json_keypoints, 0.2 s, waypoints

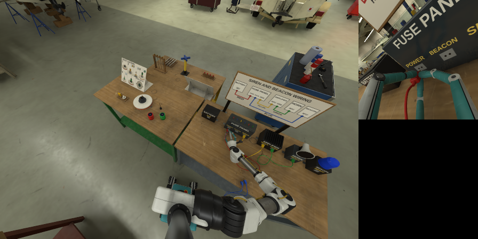R 683 -348 55, 96 10 -25, -21 -34 -92, 7, tips 0 -10 199, 6 3 198, -8 10 199. Base. Camera 42 5 1123, 52 13 -84, 22 -97 -1
{"arm": {"points": [568.0, -360.3, 85.5, 686.2, -343.7, 67.2, 680.6, -352.7, 42.7], "thumb": [0.0, -9.5, 198.8], "index": [6.3, 3.4, 197.7], "middle": [-7.5, 10.0, 199.2]}, "base": [0.0, 0.0, 0.000]}

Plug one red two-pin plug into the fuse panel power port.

{"arm": {"points": [572.1, -359.9, 84.1, 692.0, -345.6, 71.7, 684.0, -357.6, 37.0], "thumb": [0.0, 11.1, 190.9], "index": [-15.1, -9.1, 187.4], "middle": [15.4, -8.6, 187.3]}, "base": [-0.2, 0.0, 0.000]}
